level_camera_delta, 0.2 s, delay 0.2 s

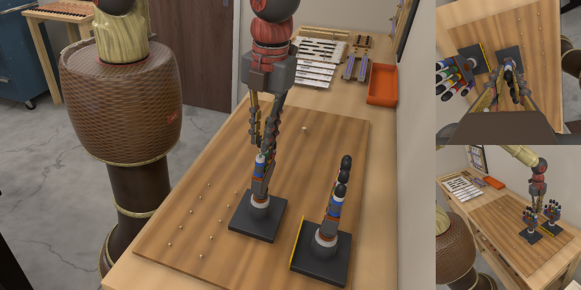R 91 398 579, 0 100 0, -82 0 58, 18. Base. Camera 693, 0 58 81, 100 0 0

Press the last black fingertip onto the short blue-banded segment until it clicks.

R500512501500500500490 B500500500
